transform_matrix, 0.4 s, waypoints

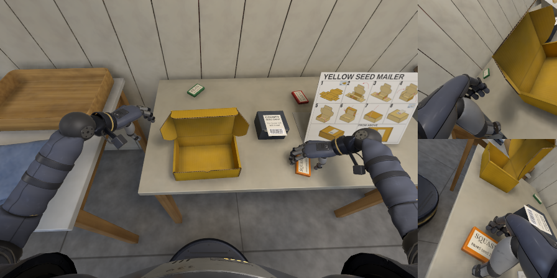R 464 -383 22, -1 0 -100, 28 96 0, 77, tips 15 1 124, 21 93 126, 4 93 125, -12 93 122, -28 95 107. L 524 227 178, 22 -13 -97, -84 48 -26, 63, tips 15 -8 125, 21 -86 125, 4 -86 126, -12 -86 121, -28 -88 109. Base. Head 0 55. Camera 122 0 686, 57 0 -82, 0 -100 0
right matrix: -0.960 0.280 -0.006 0.464 0.280 0.960 0.000 -0.383 0.005 -0.002 -1.000 0.022; gripper: 0.077; thumb: 0.015 0.001 0.124; index: 0.021 0.093 0.126; middle: 0.004 0.093 0.125; ring: -0.012 0.093 0.122; little: -0.028 0.095 0.107
left matrix: -0.502 -0.835 0.224 0.524 -0.865 0.484 -0.134 0.227 0.003 -0.260 -0.965 0.178; gripper: 0.063; thumb: 0.015 -0.008 0.125; index: 0.021 -0.086 0.125; middle: 0.004 -0.086 0.126; ring: -0.012 -0.086 0.121; little: -0.028 -0.088 0.109
base: 0.000 0.000 0.000
head: 0.002 0.958

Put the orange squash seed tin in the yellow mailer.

right matrix: -0.960 0.280 -0.004 0.464 0.281 0.960 -0.003 -0.383 0.003 -0.004 -1.000 0.018; gripper: 0.072; thumb: 0.015 0.006 0.124; index: 0.021 0.090 0.126; middle: 0.004 0.089 0.125; ring: -0.012 0.089 0.122; little: -0.028 0.092 0.108
left matrix: -0.502 -0.836 0.223 0.524 -0.865 0.484 -0.134 0.227 0.004 -0.260 -0.966 0.178
